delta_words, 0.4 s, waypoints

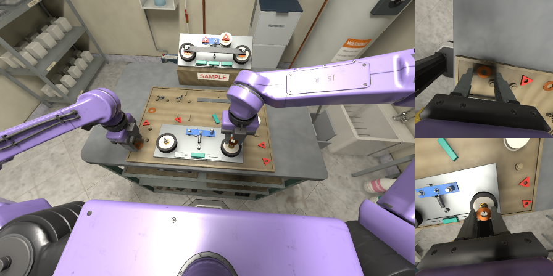R 88 439 237, 0 100 0, 100 0 -7, 33. L -277 506 261, 1 100 -1, 7 0 100, 48. Base. Head 4 61. Camera 545, 0 88 48, 100 0 0

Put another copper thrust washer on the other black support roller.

R down 31 tipaway 0 close 3 L down 19 tipaway 0 B500500500
